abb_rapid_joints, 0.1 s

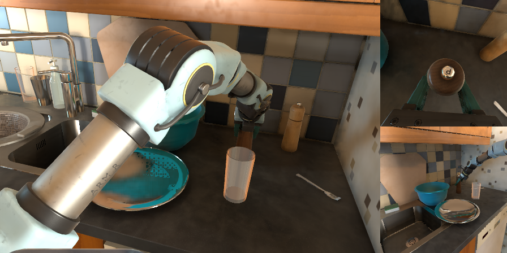R joints 78 46 16 71 13 31 140, 499 -841 93, 46 -41 -79, -65 -76 1, 46. Torso joints 630. Camera -104 -271 504, 77 -46 -44, -49 -87 5
MoveAbsJ [78.4,46.2,15.6,70.6,12.7,31.1,140.4], vmax, fine, tool0;
g_MoveTo 45.9;
Set_torso [630.5];

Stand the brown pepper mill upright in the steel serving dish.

MoveAbsJ [78.4,46.1,15.7,70.6,12.8,31.3,140.3], vmax, fine, tool0;
g_MoveTo 36.4;
